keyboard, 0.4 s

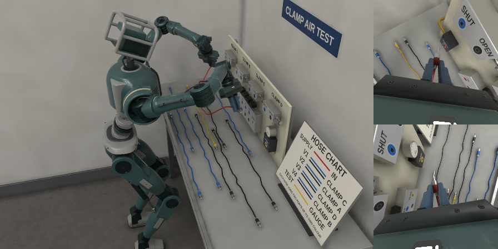R 206 985 1521, 30 87 -40, -79 0 -61, 14. L 114 981 2000, 25 86 45, 86 1 -51, 13. Base. Camera 1228, -2 58 82, 100 4 0

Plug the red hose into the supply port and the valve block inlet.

R> a17 w82 q16 x14 L> a5 r1 w7 e15 x13
